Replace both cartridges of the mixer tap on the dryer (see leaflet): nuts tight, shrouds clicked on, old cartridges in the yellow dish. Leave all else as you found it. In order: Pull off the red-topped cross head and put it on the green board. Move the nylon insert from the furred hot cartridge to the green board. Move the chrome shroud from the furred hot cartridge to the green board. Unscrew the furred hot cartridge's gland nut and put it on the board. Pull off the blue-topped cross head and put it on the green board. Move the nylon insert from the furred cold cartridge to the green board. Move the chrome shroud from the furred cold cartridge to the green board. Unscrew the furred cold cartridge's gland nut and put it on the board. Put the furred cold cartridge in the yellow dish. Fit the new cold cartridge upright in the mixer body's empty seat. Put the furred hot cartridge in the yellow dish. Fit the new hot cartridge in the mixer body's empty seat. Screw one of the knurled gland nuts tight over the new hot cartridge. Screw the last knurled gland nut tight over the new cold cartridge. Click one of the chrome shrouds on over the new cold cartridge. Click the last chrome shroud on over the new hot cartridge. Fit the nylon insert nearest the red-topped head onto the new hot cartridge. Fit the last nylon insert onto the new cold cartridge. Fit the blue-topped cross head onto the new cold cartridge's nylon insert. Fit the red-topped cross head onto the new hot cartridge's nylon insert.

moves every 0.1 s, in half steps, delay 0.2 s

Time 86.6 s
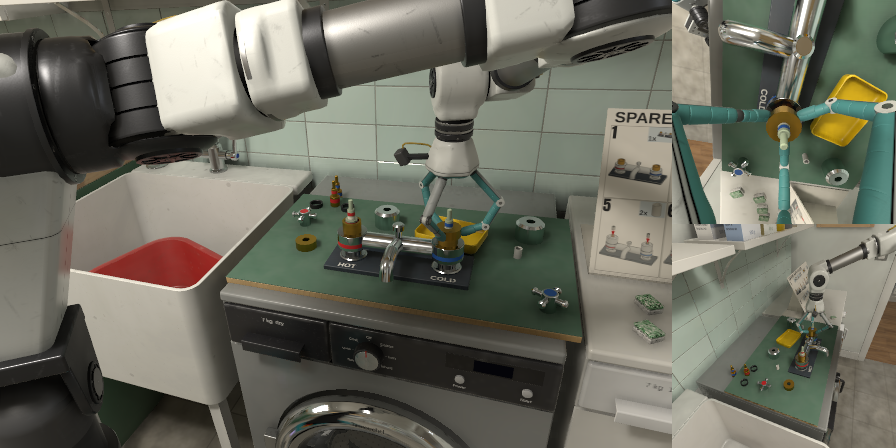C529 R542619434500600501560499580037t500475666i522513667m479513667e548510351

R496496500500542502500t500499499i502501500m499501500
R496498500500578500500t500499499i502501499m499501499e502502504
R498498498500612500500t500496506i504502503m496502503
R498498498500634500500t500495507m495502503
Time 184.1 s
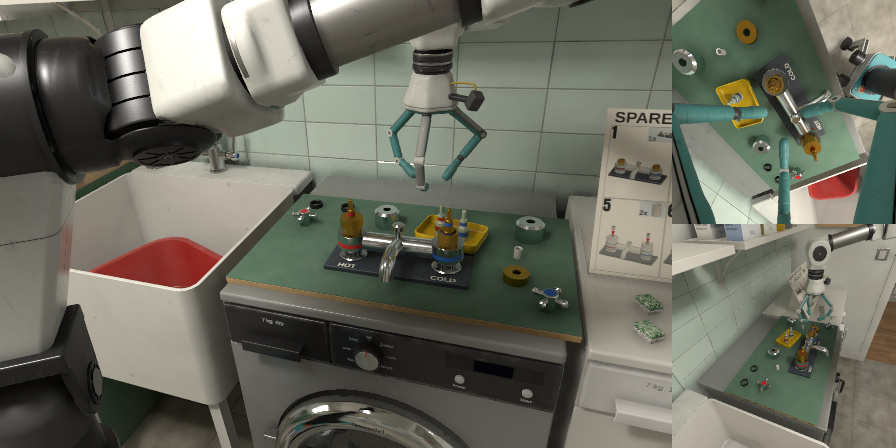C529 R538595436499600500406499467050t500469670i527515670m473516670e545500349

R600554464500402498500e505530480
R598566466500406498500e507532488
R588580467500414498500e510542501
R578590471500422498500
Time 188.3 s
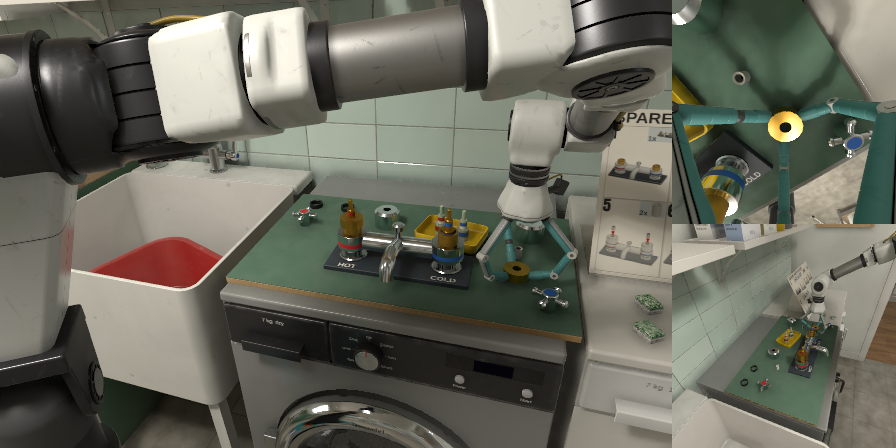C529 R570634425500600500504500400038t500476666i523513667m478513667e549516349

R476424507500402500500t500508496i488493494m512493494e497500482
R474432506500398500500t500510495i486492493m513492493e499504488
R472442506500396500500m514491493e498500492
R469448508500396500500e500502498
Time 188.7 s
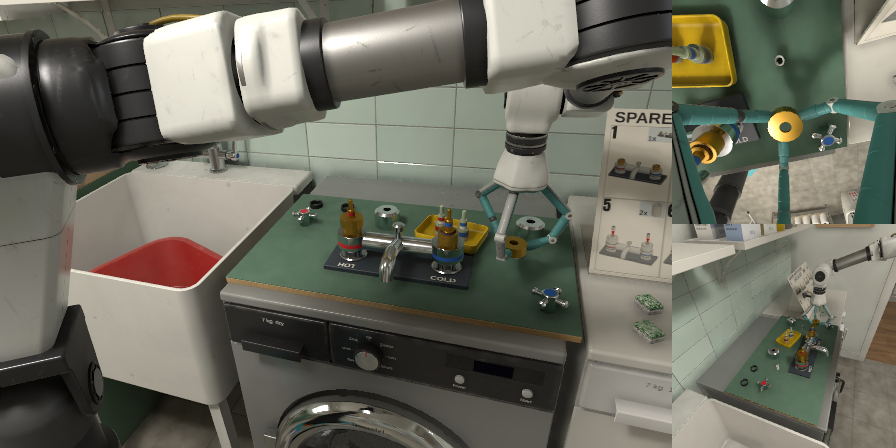C529 R567620426500600500558500418038t500476666i523513667m478512667e548515344

R467452510500396500500e500502500
R467454510498398500500e502506504
R463458510498398500500
R459460512500398500500
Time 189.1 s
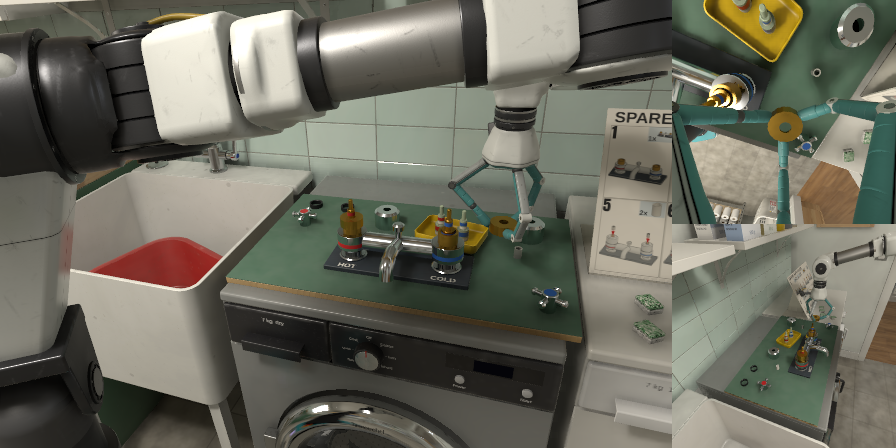C529 R562612428500600500595500469037t500477665i523513667m478512667e547514342

R455460513500396500500
R449462515500396500500e503508512
R443464519500398500500e505512518
R437470520500404500500e505510518
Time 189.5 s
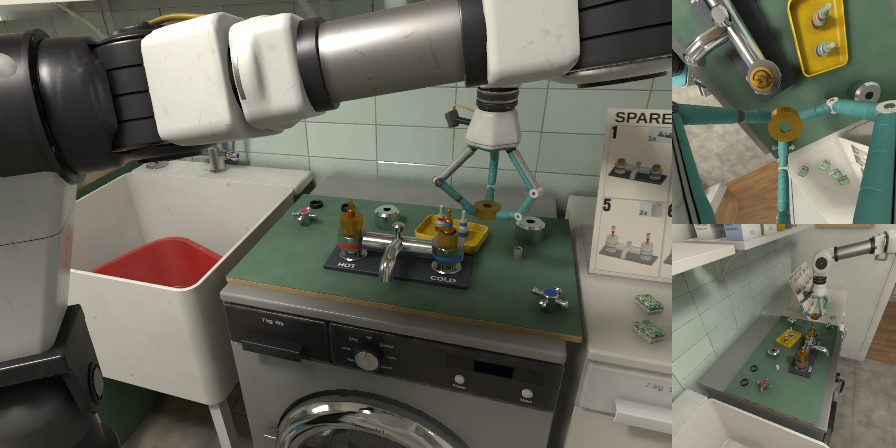C529 R554605430500600500595499532037t500477665i523513667m478512667e547514342

R435482520498416500500e507510524
R445502517498434500500
R463526512500456502500
R482546505500476502500
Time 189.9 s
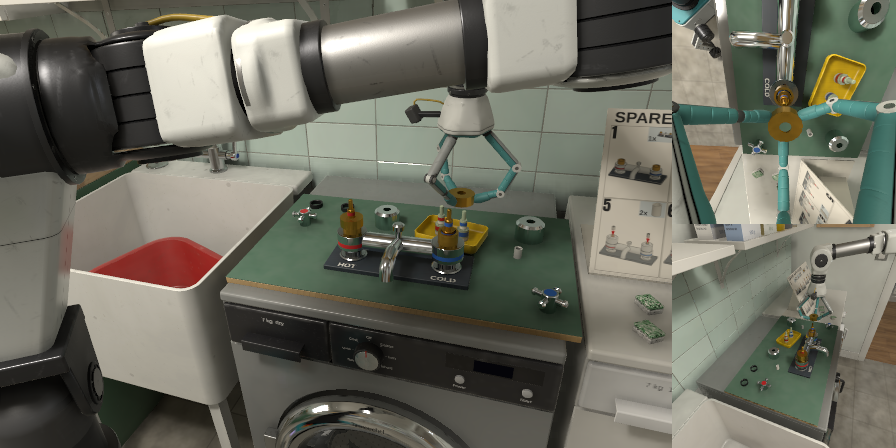C529 R544602434501600500565500576037t500477665i523513667m478512667e548515345

R494556500
R496546498
R498526498
hold
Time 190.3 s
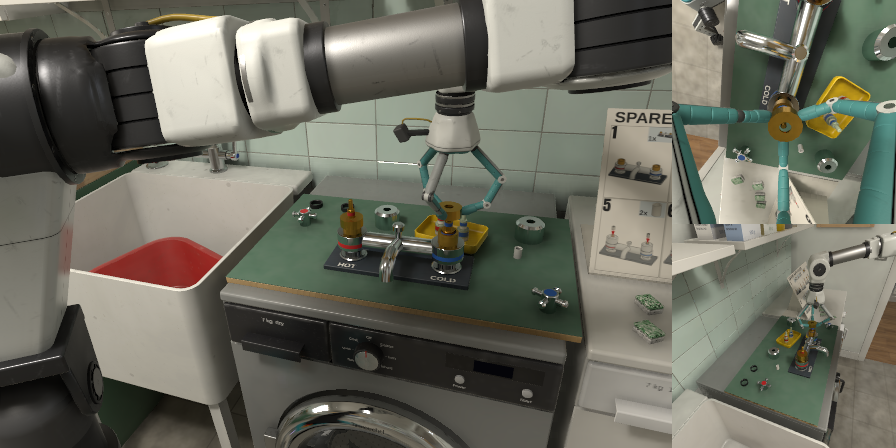C529 R542611434500600500557500582037t500477665i523513667m478512667e549516348

hold
hold
hold
R496508498t500507498i489493495m512494495
R496518498t500505499i491494496m510495496
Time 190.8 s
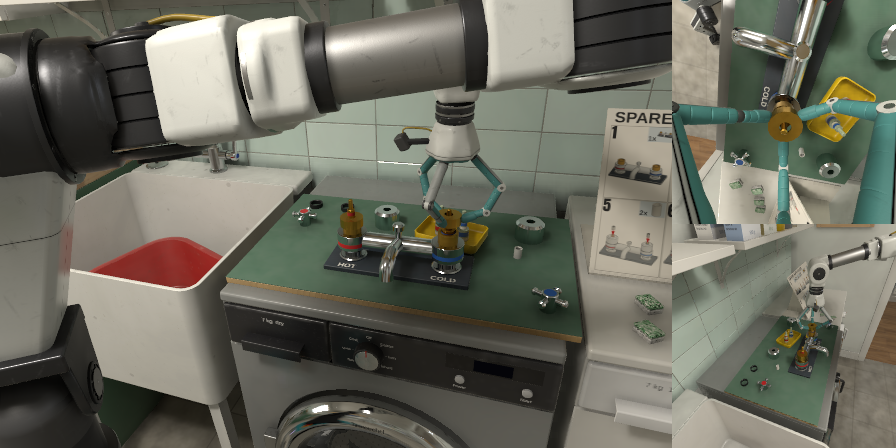C529 R542613434500600500557500582037t500477665i523513667m478512667e549516348

R496526498500500498500t500504499i493495496m508496496
R498526498500508498500t500504499i494496497m507496497
R498516500500546500500t500504499i495497498m506497497e502508508
R498506500500592500500t500503499m506497498e502508506
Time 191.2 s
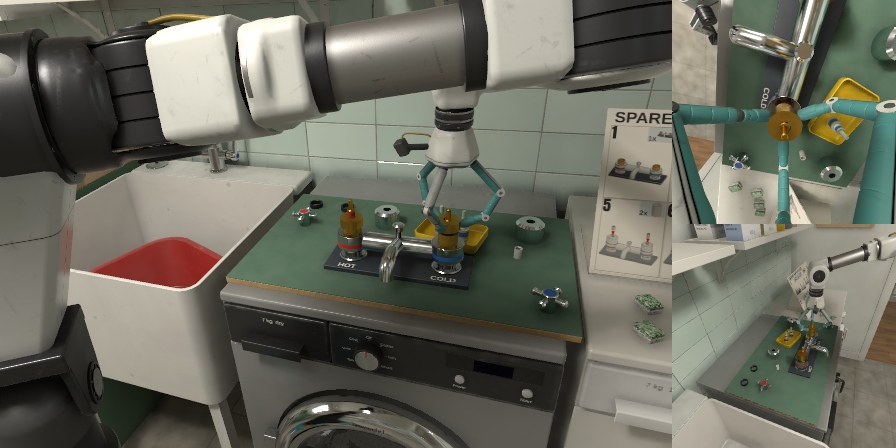C529 R542616434500600500557500582038t500475667i523513667m478512667e549517349

R496500502500624500500i496498499m506497498
R498500500500636500500e502502506
R498500500500638500500m505497498
R498500500500640500500
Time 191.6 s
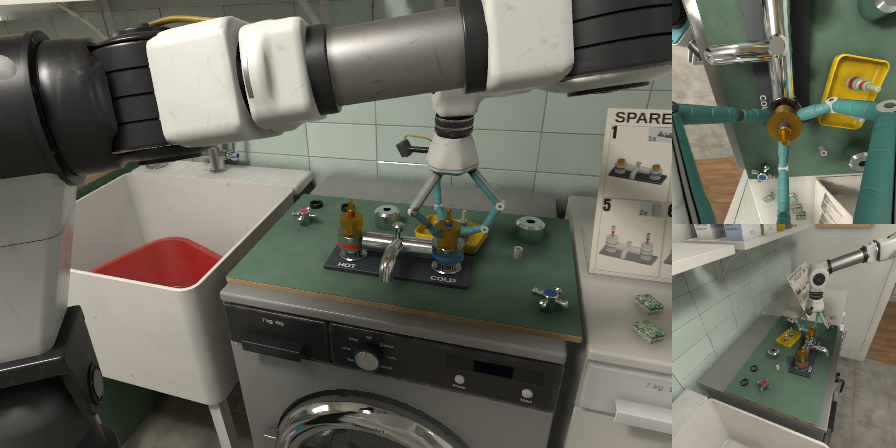C529 R542618434500600500591500540039t500475667i523512667m477512667e549517349

R498500500500640498500i496499499e500494508
R498500500500640498500
R498500500500638500500e500500506
R498500500500638500500
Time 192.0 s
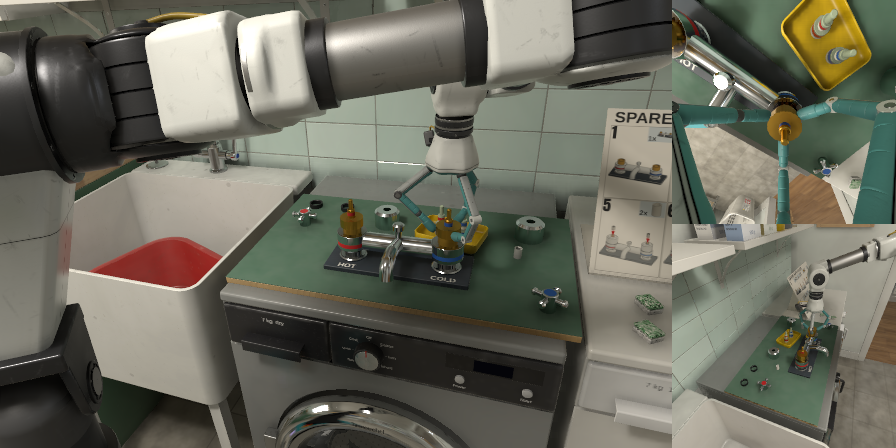C529 R542618434500600500591500458039t500475667i523513667m477512667e549515349

R498500500500640500500e502502506
R498500498500640500500
R498500498500640500500
R498500498500638500500e500496506
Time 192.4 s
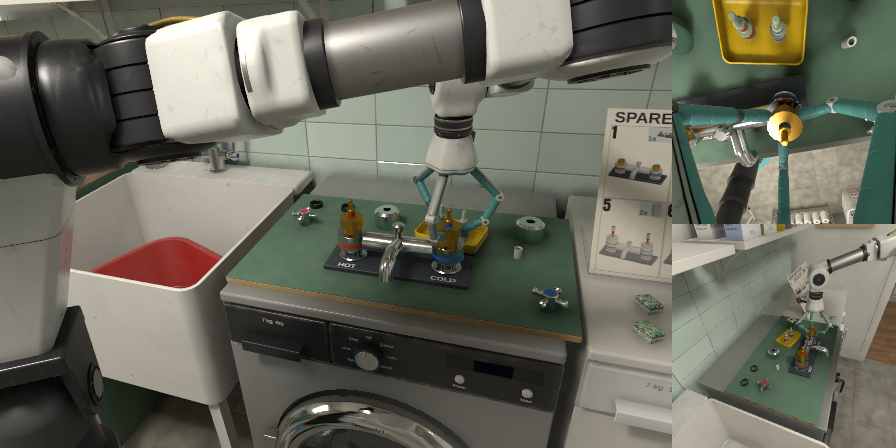C529 R542618434500600500528500404039t500475667i523513667m477512667e549515350

R498500498500638500500
R496500498500640500500e502502504
R496500498500640500500
R496500498500640500500
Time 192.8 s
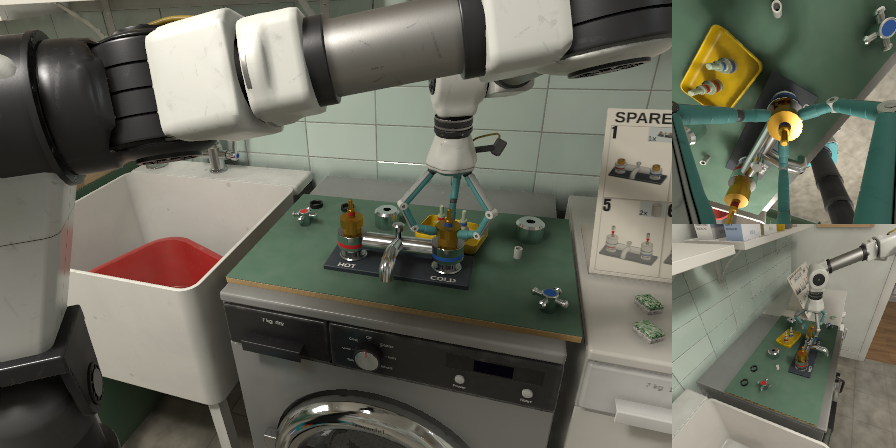C529 R542618434500600500446500416039t500475667i523513667m477512667e549513350

R496500498500638500500e500496508
R496500498500638500500
R496500498500638500500
R496500498500640500500e500494506
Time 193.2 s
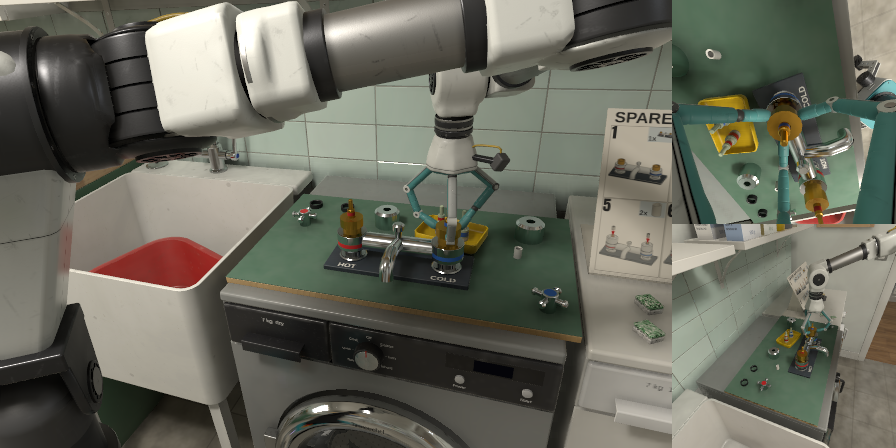C529 R542618434500600500401500485039t500475667i523512667m477512667e548512351

R494500498500640500500
R494500500502632500500i497500499e500498506
R494500500500592500500
R496500500500546500500
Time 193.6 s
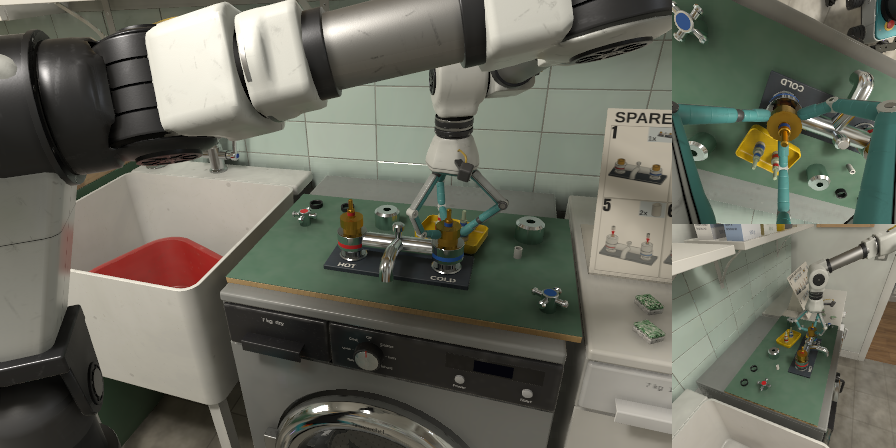C529 R542618434500600500424500565039t500475667i523512667m477512667e548510351

hold
hold
hold
R494500500500496500500t500502499i499500500m502498499
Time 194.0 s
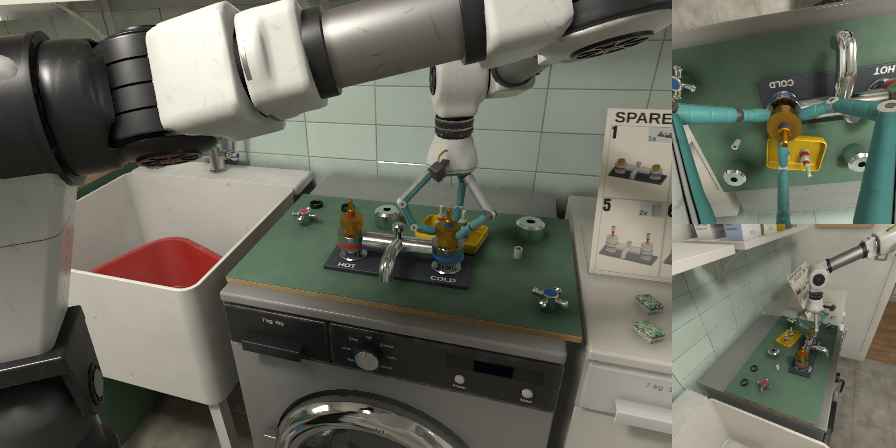C529 R542618434500600500446500584039t500475667i523513666m477512667e548510352

R494500500500490500500t500499500i499500500m501500500
R496500500500478500500i501500500m499501500
R496500500500460500500t500498500i502501500m499501500
R496498500500424500500t500498500i503501501m498501500e504514500
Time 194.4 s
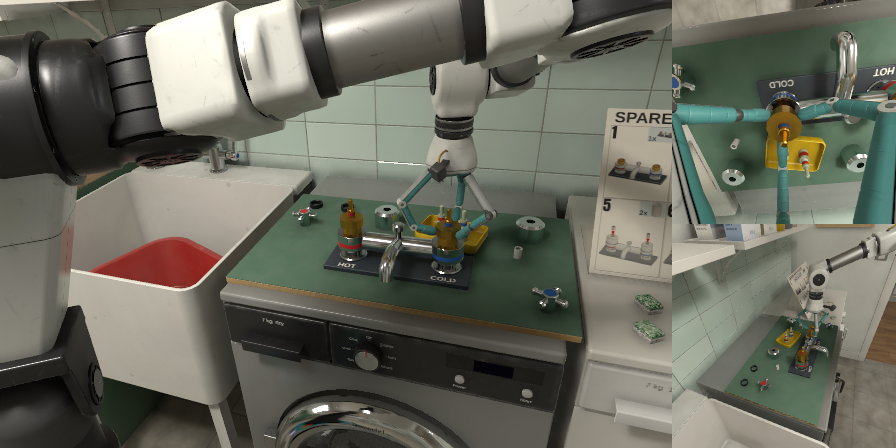C529 R542618434500600500442500581041t500473667i523513666m476512667e548510352

R496496500500388500500t500497500i503502504m498501501
R498496500500366498500t500497502i502501503m498502503
R498498500500358498500m499501502e502512500
R498498500500356500500t500499503m499501502
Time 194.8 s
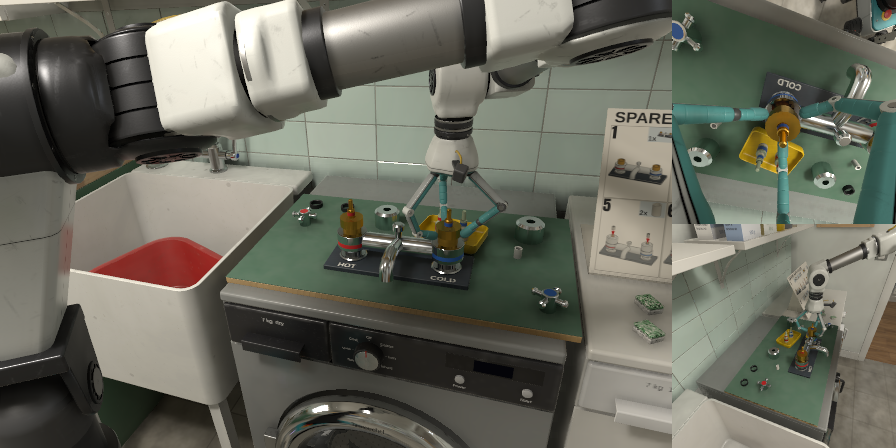C529 R542618434500600500406500535047t500470667i527515670m474513668e548511351

R498498498500354500500i500501500m500501501e502516498
R498498498500354500500
R498498498500354500500e502512500
R498498498500354498500m500501500
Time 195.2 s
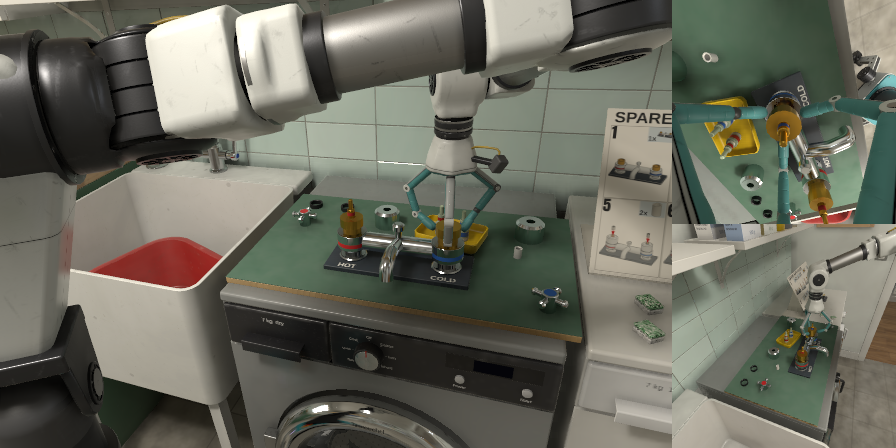C529 R542618434500600500414500449049t500469670i527515670m473515670e548513350

R498498500500354498500e502512500
R498496500500354500500
R498498500500354500500e502512500
R498498498500354500500
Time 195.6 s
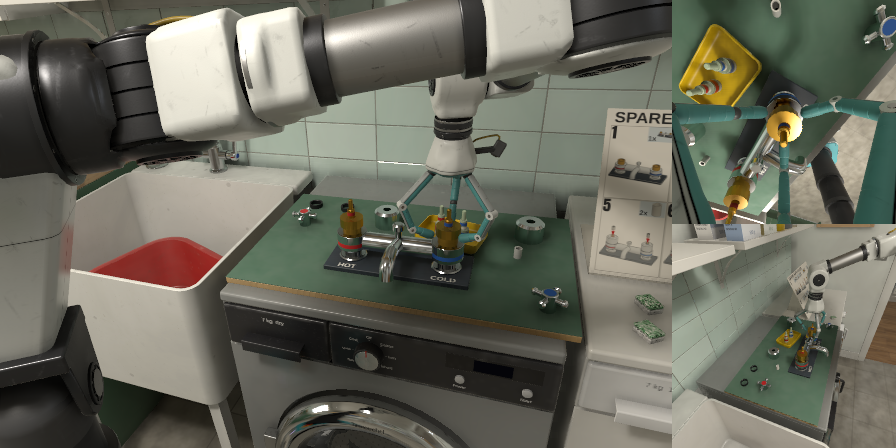C529 R542618434500600500487500401050t500469670i527516670m473516670e549514350

R498498498500354500500e502512500
R496496498500356500500
R496496500500356500500e502512500
R498498500500354500500
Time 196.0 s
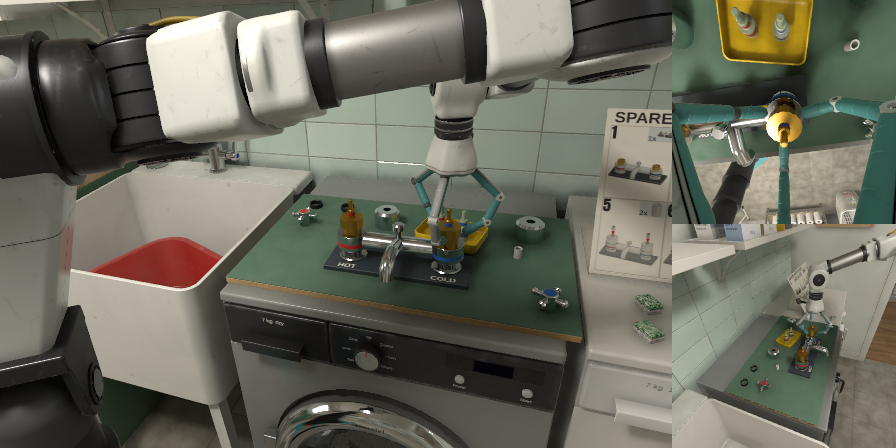C529 R542618434500600500569500428050t500469670i527516670m473516670e549515350

R498498500500354500500e502510500
R498498498500354500500
R498498498500354500500e502512500
R498498498500354500500
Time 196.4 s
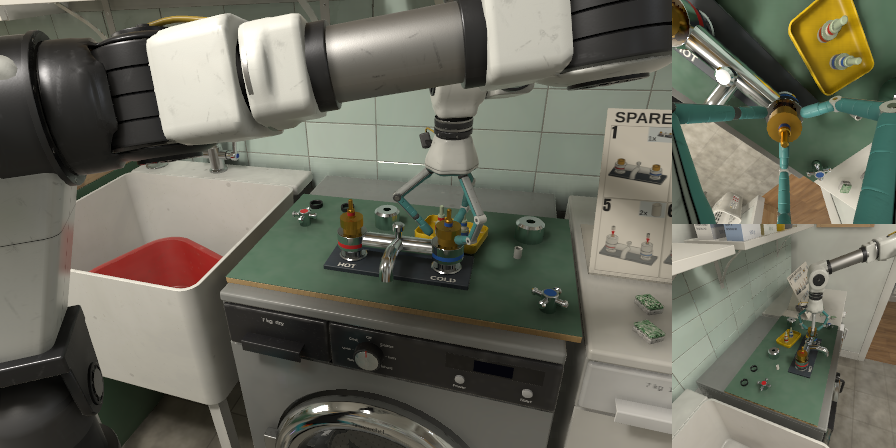C529 R542618434500600500600500509050t500469670i527516670m473516670e549516349

R498498500500364500500e502512502
R498498500500404500500
hold
hold
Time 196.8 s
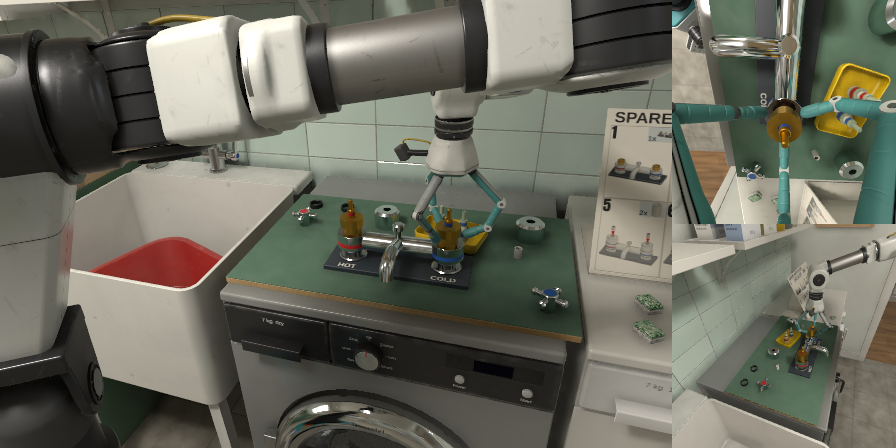C529 R542618434500600500562500578050t500469670i527516670m473516670e549517349

hold
hold
R498496498500502498500t500502498i498499498m502498498
R498496498500504498500t500505498i496497498m504497498
R498496498500506500500t500504498
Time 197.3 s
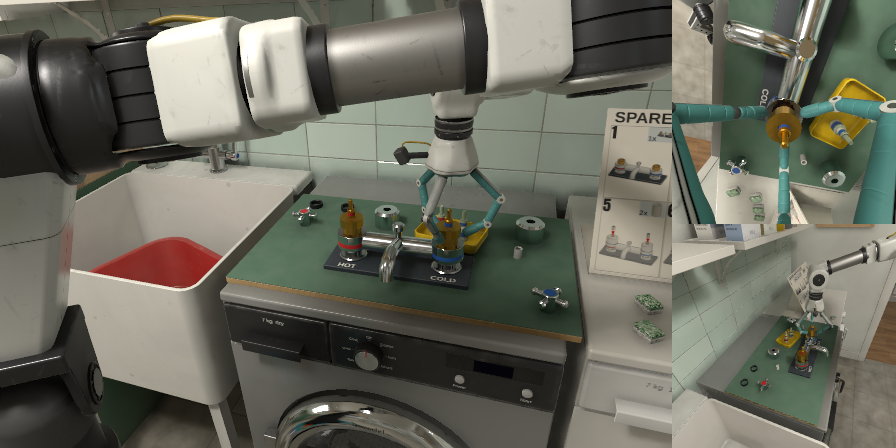C529 R542618434500600500557500582049t500469670i527515669m473516670e549517349

R498498498500510500500t500503499i497498499m503499499
R498498500500520500500i499500499m501500499
R498498500500536500500t500504498i496498498m504497498
R498498500500574500500t500507496i492496496m507495496e502504502
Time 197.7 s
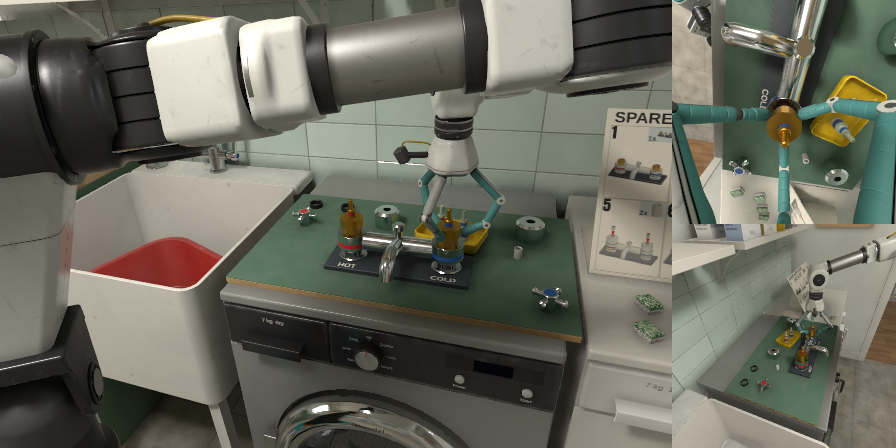C529 R542618434500600500562500578042t500473668i524513668m476514668e549517349

R498498500502610500500t500509496i490495496m509494496
R498496500502634500500
R498496498500644500500t500507497e500496504
R498496498500646500500
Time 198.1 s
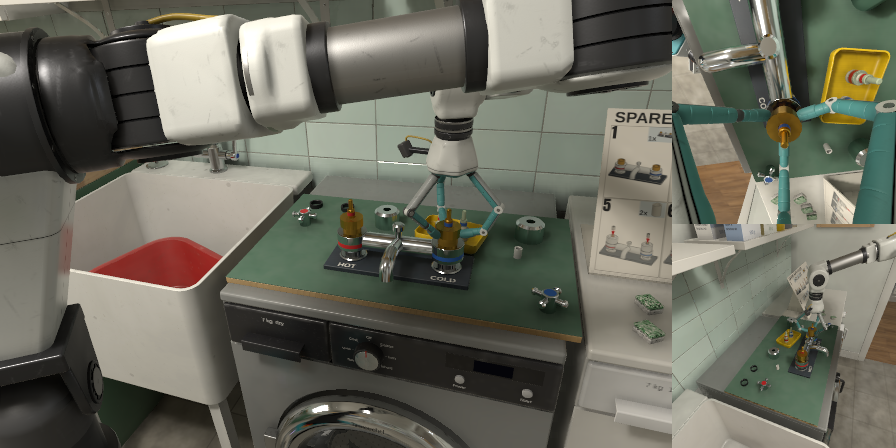C529 R542619434500600500595500532038t500475667i522512667m478513667e549517349

R498496498500646500500e500498504
R498496498500646500500
R498496498500646500500e502502504
R496496498500646500500
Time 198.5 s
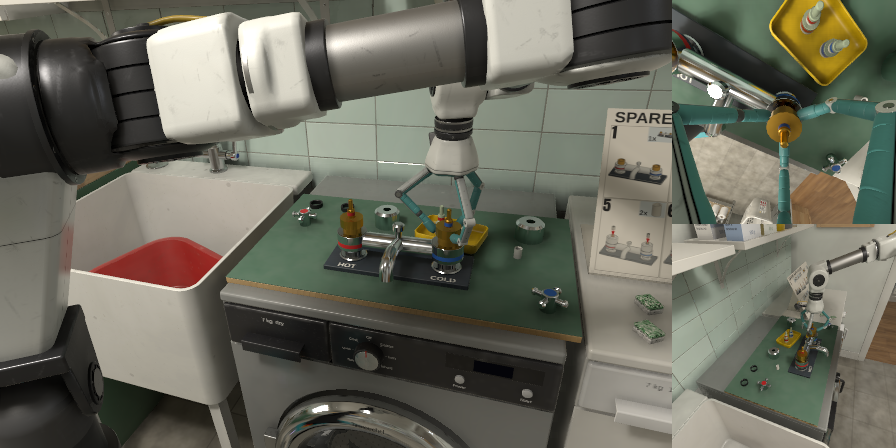C529 R542619434500600500584500446038t500475667i522512667m478513667e549515350

R496496498502646500500
R496496498502646500500e500498504
R496496498500646500500
R496496498500646500500
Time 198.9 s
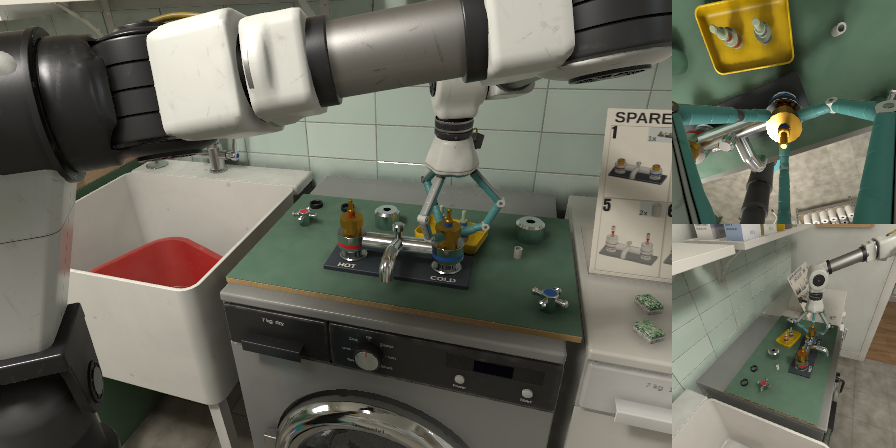C529 R542619434500600500510500400038t500475667i523512667m478513667e549514350

R496496498500646500500e500496506
R496496498500646500500
R496496498500646500500e500500504
R496496498500646500500
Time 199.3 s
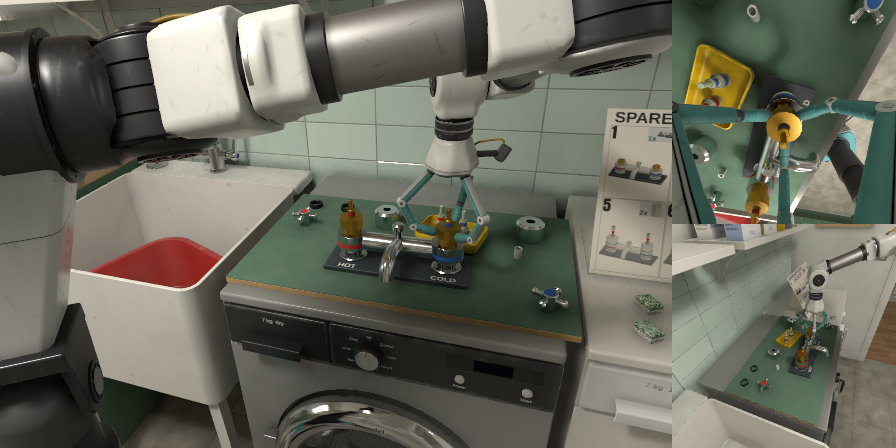C529 R542619434500600500428500431038t500475667i523512667m478513667e549513350

R496496498500646498500e500494506
R496496498500646498500
R496496500500646500500e502500506
R496496500502646500500i491497496m507494496
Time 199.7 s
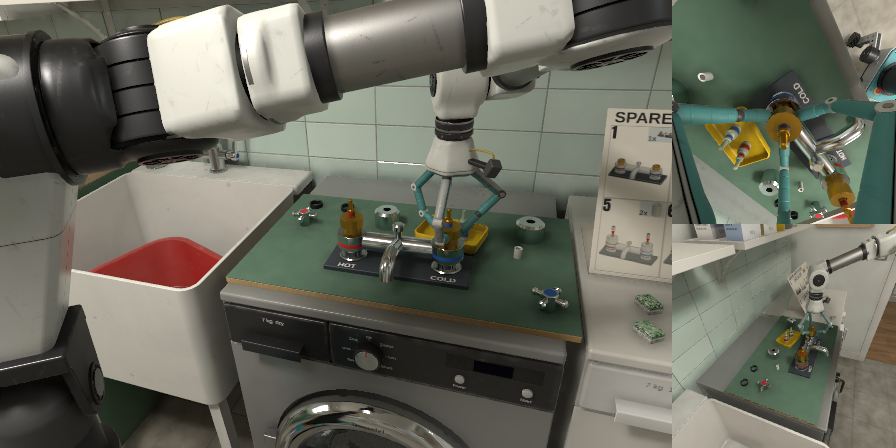C529 R542619434500600500401500513038t500475667i522512667m478513667e548511351

R496496500502636500500
R496496500500596500500
hold
R498496500
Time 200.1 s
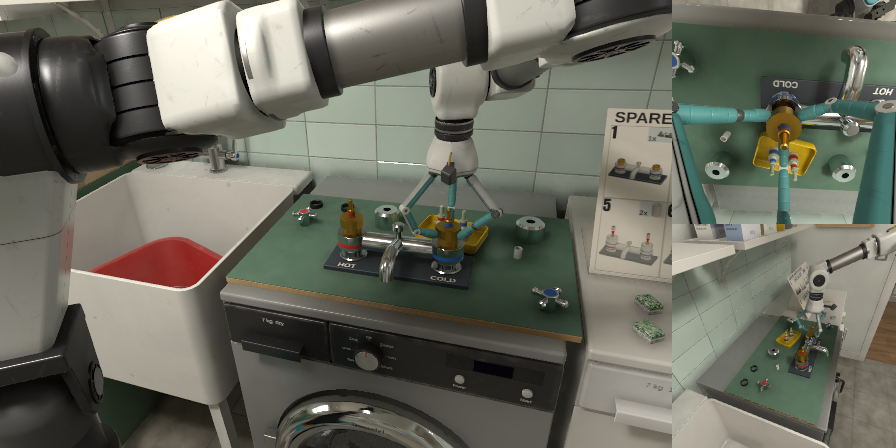C529 R542619434500600500441500581038t500475667i522513667m477512667e548510351

hold
hold
R498496500500496498500t500503498i496498498m504497498
R498496500500492498500t500499500i499500500m501500500
R498496500500478500500i501500500m499501500e502512500
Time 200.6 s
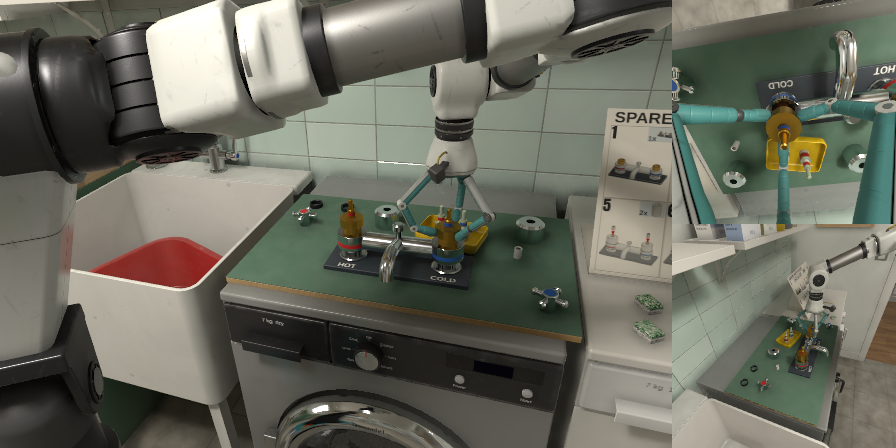C529 R542619434500600500446500584038t500475667i522513667m477512667e548509352

R498496500500460500500t500499500i501501500m499501500
R498496498500424500500t500499500i502501500m498501500
R498496498500388500500t500498500i502501500m498502500e502512502
R498498498500366500500t500497503i503501501m497502503
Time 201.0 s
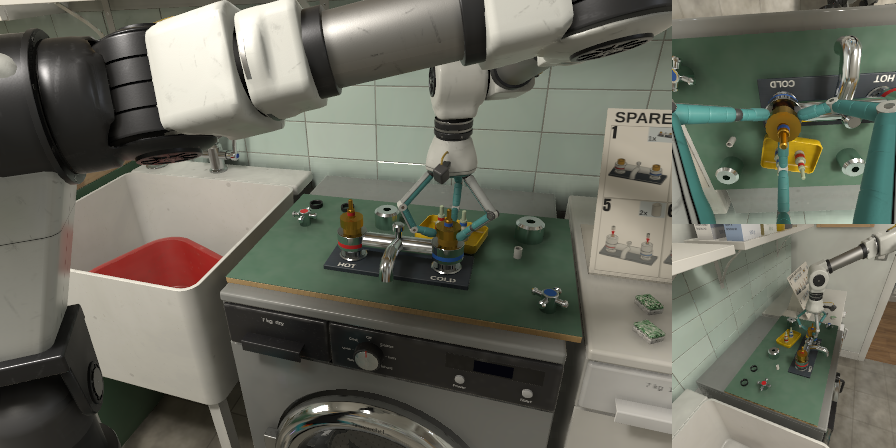C529 R542619434500600500433500574042t500472667i523514667m475513668e548510351

R498498498500358498500i503501503e502514502
R498498500500354498500m499501502
R496498500500354498500e504518502
R496498500500354500500
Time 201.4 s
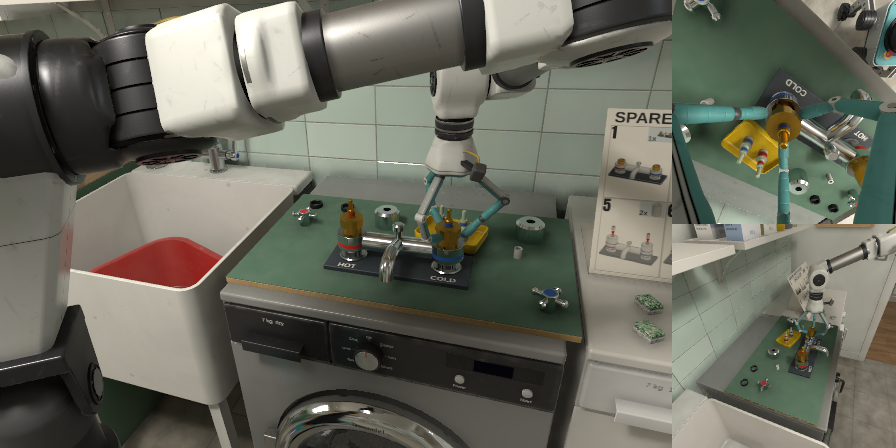C529 R542619434500600500400500502049t500469670i527515669m472515670e548512350

R498498498500354500500
R498498498500354500500e502512502
R498498500500354498500
R498496500500354498500e502514500
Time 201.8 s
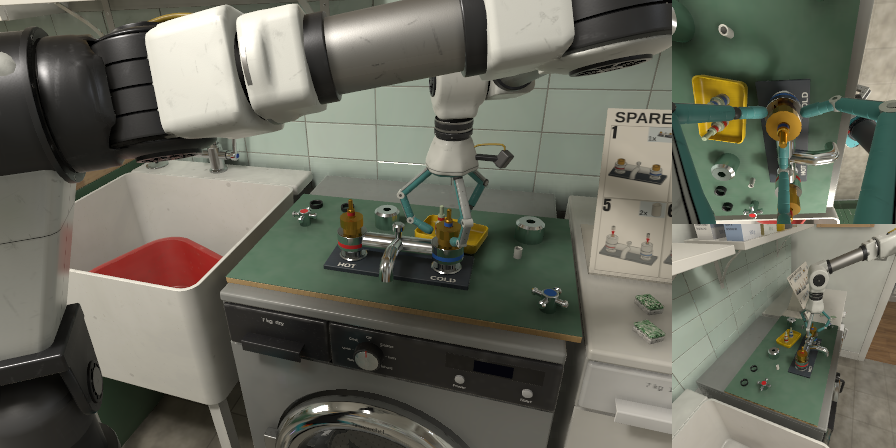C529 R542619434500600500436500423050t500469670i527515670m472516670e549513350

R498498498500354498500
R496498498500356500500e502514500
R498498498500356500500
R498496500500354500500
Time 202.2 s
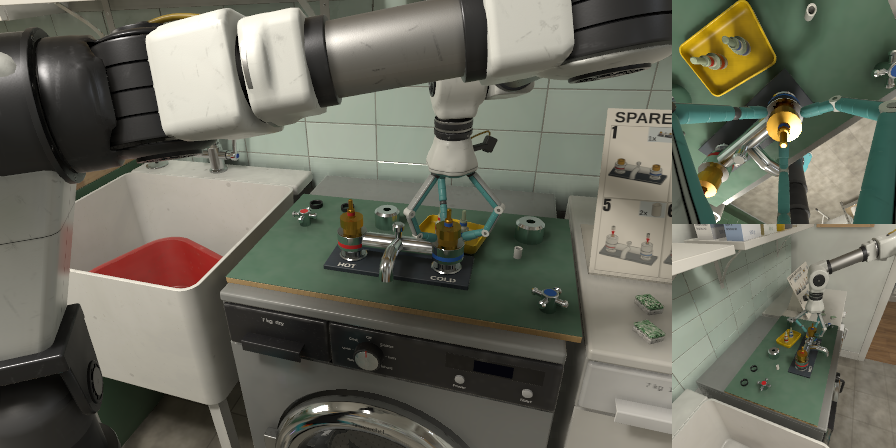C529 R542619434500600500521500402050t500469670i527515670m472516670e549515350

R498496500500354500500e502510502
R498498500500354500500
R498498498500354500500e502514502
R498498498500354498500
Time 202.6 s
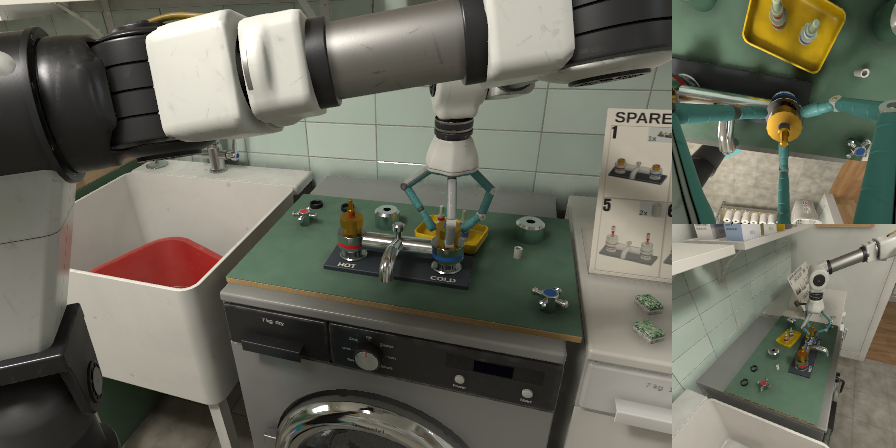C529 R542618434500600500589500455050t500469670i527515670m472516670e549516349

R498496500500354498500e500508502
R498498500500356500500
R498498500500364500500e502514500
R498496500500404500500
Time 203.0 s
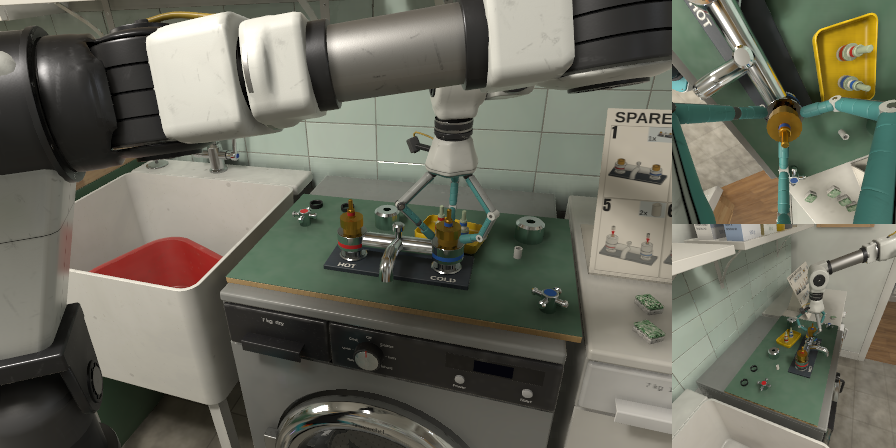C529 R542619434501600500591499542050t500469670i527515670m472516670e549517349

hold
hold
hold
hold
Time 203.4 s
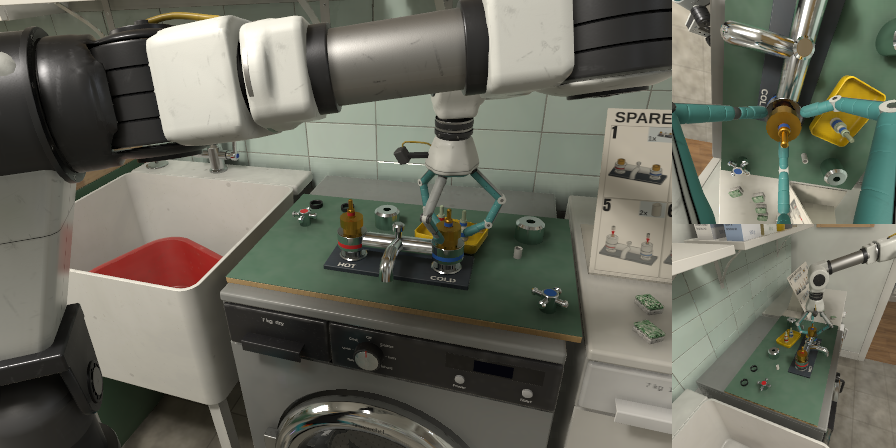C529 R542618434500600500557500582050t500469670i527515670m472516670e549518349

R498498498t500502497i498499497m503499497
R498498498500504500500t500505497i496498497m505498497
R496498498500508500500i496498498
R496498498500512500500t500505500i496498500m504497500
R498498498500520500500t500505500i496498500m500499500
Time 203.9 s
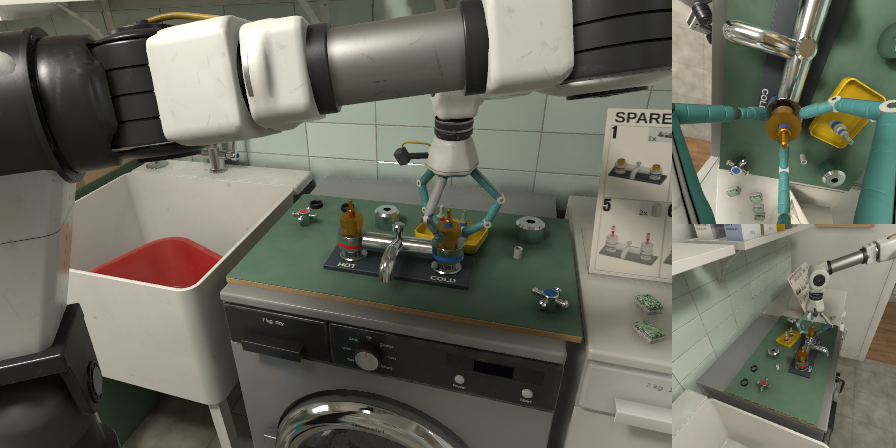C529 R542619434500600500558500581043t500472668i525514668m476514668e549518348

R498498498500536500500t500501499i498499499m501499499
R498498498500572500500t500503497i495498497m505497497
R498498498500610500500t500505496i493497496m507495496e500500506
R498498500500634500500t500505498m506496497
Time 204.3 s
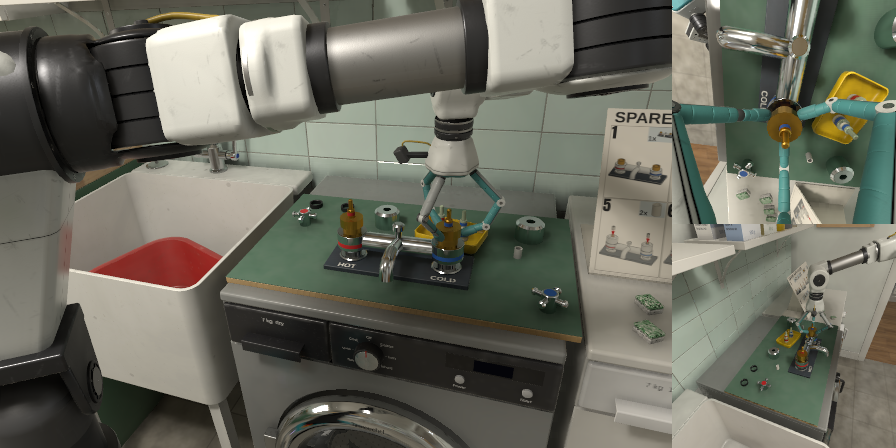C529 R542619434500600500570500571040t500474668i523513668m477514668e549517349

R498496500500644500500m506496498e500498506
R498496498500646500500t500505498i492496497m507495497
R498496498500646500500t500506497i491496496e502502504
R498496498500646500500m508495496
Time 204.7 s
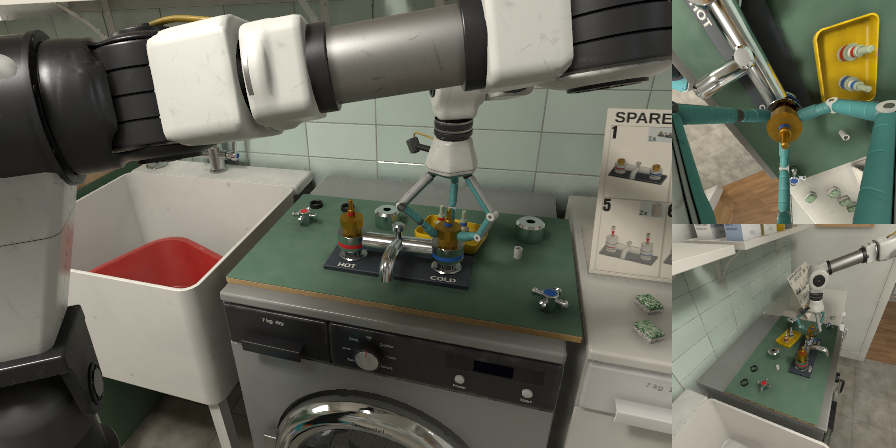C529 R542619434500600500600500498039t500475667i523513667m478514667e549516349

R498496498500646500500t500507497
R498496498500646498500i491496496e500496504
R498496498500646498500
R496496498502646500500e500502502
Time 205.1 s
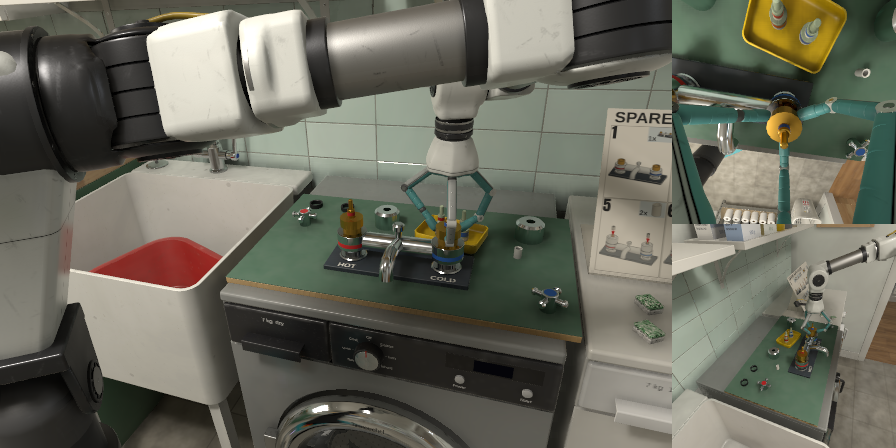C529 R542619434500600500561500421038t500475667i523512667m478513667e549515350

R496496498502646500500
R496496498502646500500
R496496496500646500500e500496506
R496496498500646500500
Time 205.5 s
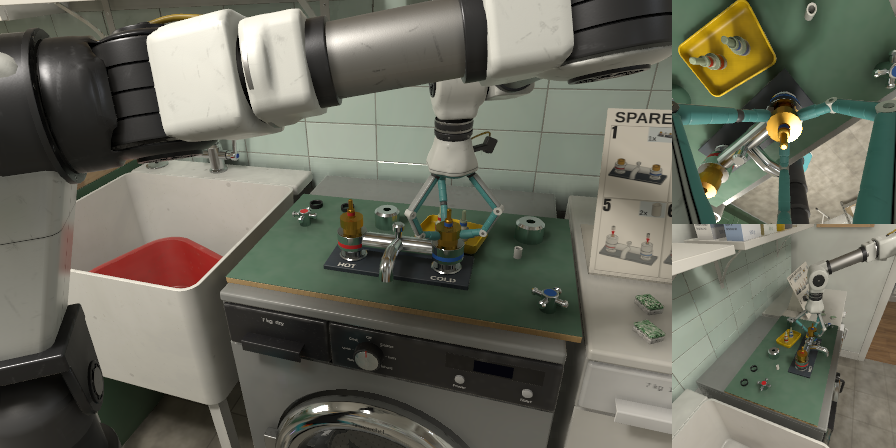C529 R542619434500600500476500403038t500475667i523512667m478513667e549514350

R496496498500646500500e500498506
R496496498500646500500
R496496498500644500500e500494506
R496496498500644500500
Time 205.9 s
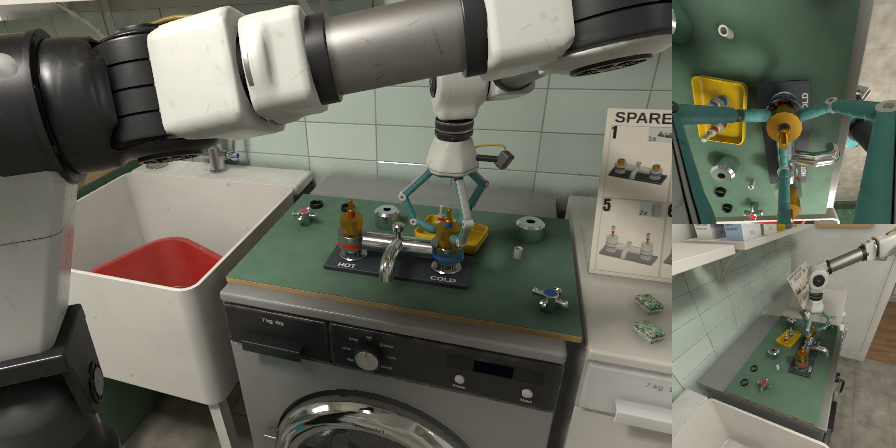C529 R542619434500600500409500459038t500475667i522512667m478513667e548512351

R496496498500646500500e502500506
R496496498500646500500
R496496498500638500500
R496496498500596498500
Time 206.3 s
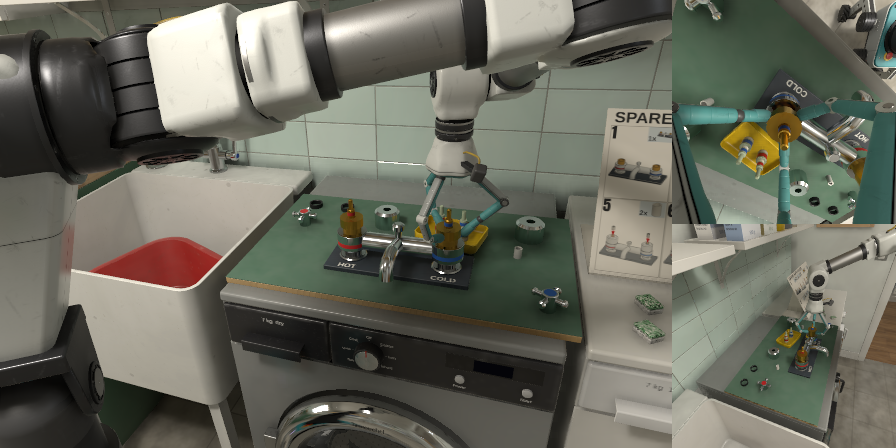C529 R542619434500600500411500545038t500475667i522512667m478513667e548511351

R496496500500550498500
hold
hold
hold
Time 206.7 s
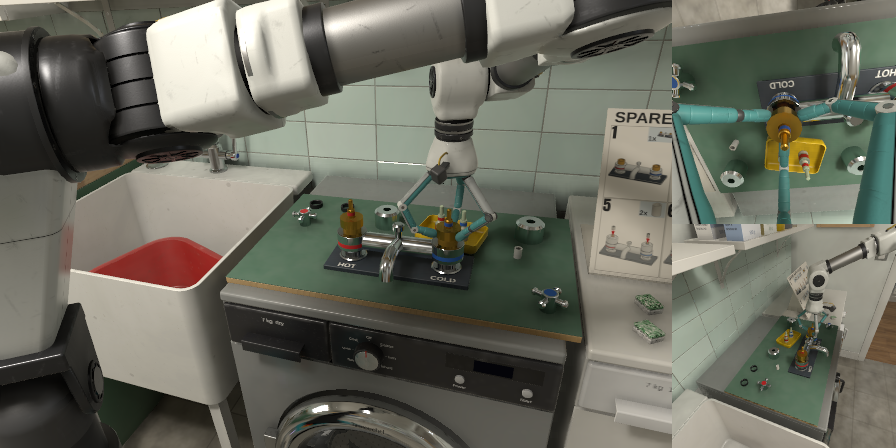C529 R542619434500600500446501584038t500475667i522513667m478513667e548509352

R496496500500494500500t500504498i495497498m505497498e502512500
R496496498500490500500t500501499i498499499m502499499
R496496498500478500500t500499500i501500500m500501500
R498496498500460500500t500499500i501501500m499501500
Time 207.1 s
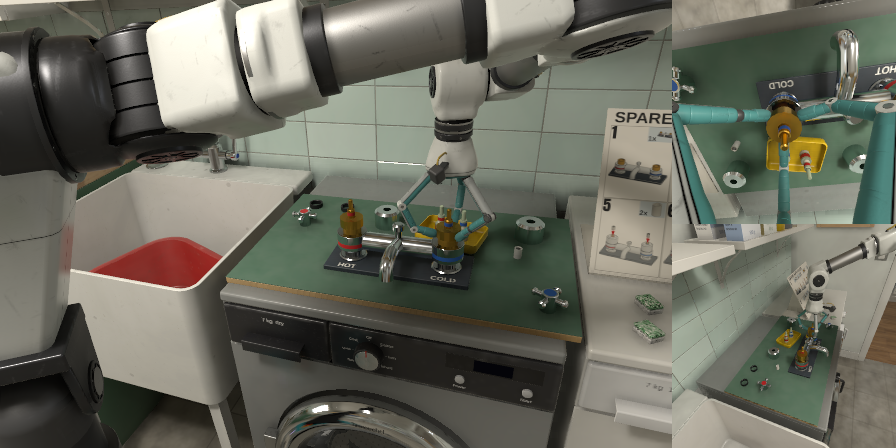C529 R542619434500600500445500583039t500475667i522513667m477513667e548510352

R498498500500424500500t500498500i502501500m499501500
R498498500500388500500t500498500i502501500m499501500e502510500
R498498500500364500500t500496503i503502502m497502504
R498498498500356500500e502514498
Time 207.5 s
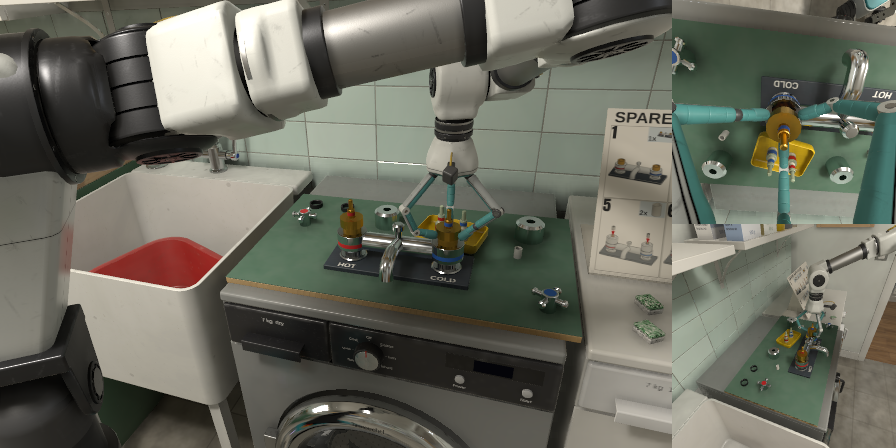C529 R542619434500600500416500554044t500472667i524514667m475514667e548511351

R498496498500356498500i502501502m499501502
R498498498500356498500e504518498
R498498500500354500500i501500501m500500499
R498498500500354500500
